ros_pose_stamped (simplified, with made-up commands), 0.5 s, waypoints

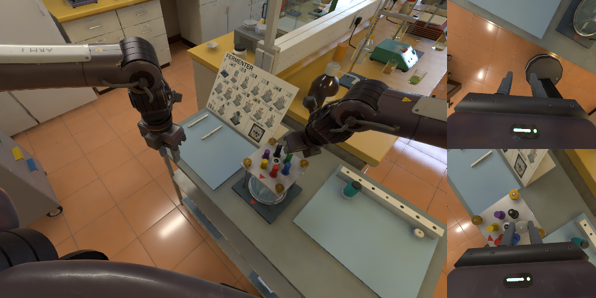R 577 -62 250, 36 22 -91, 52 -85 0, 28. L 430 279 271, 0 0 -100, -19 -98 0, 37. Base. Camera 129 24 748, 60 18 -78, 29 -96 0
right_pose: {position: {x: 0.5771, y: -0.0620, z: 0.2498}, orientation: {x: -0.940, y: -0.263, z: -0.207, w: 0.059}}
right_gripper: {position: 0.0277}
left_pose: {position: {x: 0.4304, y: 0.2790, z: 0.2715}, orientation: {x: 0.996, y: -0.094, z: 0.001, w: 0.002}}
left_gripper: {position: 0.0375}
base: {forward: 0.0000, left: 0.0000, turn_left: 0.000}

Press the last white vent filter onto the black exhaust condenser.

right_pose: {position: {x: 0.5775, y: -0.0616, z: 0.2642}, orientation: {x: -0.940, y: -0.263, z: -0.208, w: 0.058}}
right_gripper: {position: 0.0364}
left_pose: {position: {x: 0.4303, y: 0.2788, z: 0.2714}, orientation: {x: 0.996, y: -0.094, z: 0.001, w: 0.002}}
base: {forward: 0.0000, left: -0.0001, turn_left: 0.000}
